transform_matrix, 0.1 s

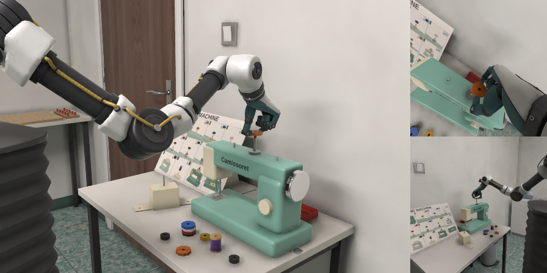R 579 -452 289, 2 14 -99, 96 -27 -2, 22, tips 17 21 107, 17 72 107, 6 45 62, -10 43 56, -22 42 51. Base. Camera -429 -879 559, 84 49 -24, 51 -86 1
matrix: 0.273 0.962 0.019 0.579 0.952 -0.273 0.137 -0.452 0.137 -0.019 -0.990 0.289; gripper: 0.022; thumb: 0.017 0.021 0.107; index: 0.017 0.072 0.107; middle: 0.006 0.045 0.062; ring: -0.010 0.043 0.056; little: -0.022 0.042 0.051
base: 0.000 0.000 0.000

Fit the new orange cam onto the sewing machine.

matrix: 0.273 0.962 0.020 0.580 0.952 -0.273 0.137 -0.451 0.137 -0.019 -0.990 0.288; gripper: 0.007; thumb: 0.016 0.029 0.105; index: 0.018 0.064 0.105; ring: -0.011 0.044 0.055; little: -0.021 0.041 0.051
